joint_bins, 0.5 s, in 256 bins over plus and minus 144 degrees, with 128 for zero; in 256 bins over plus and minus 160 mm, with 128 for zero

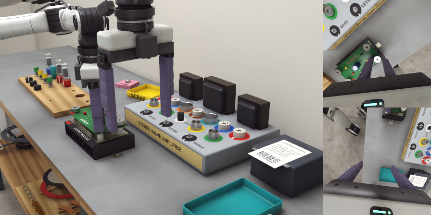R joints 125 30 -118 77 -59 89 -76, 524 -202 1016, 0 0 -100, 91 42 -1, 108. L joints 94 18 -86 94 94 -95 -110, 441 36 907, 0 0 -100, -11 -99 0, 34. Torso joints 290. Camera 467 -850 1288, 14 92 -36, 99 -16 -3

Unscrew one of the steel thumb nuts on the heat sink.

128 128 128 128 128 128 128 214 127 128 129 128 127 127 82 0 127
